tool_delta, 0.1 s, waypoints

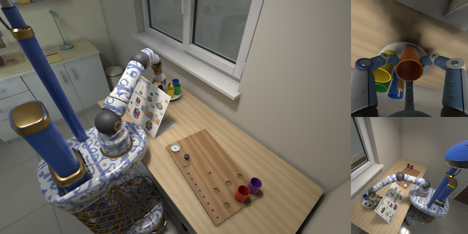R -106 830 1149, 10 99 8, -50 -2 86, 49, tips 0 -33 138, 28 16 135, -28 16 135. Base. Camera 1675, 0 70 71, 100 0 0

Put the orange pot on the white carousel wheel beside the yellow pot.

R498500502501504500485t500506498i493495496m507495497 B500501500
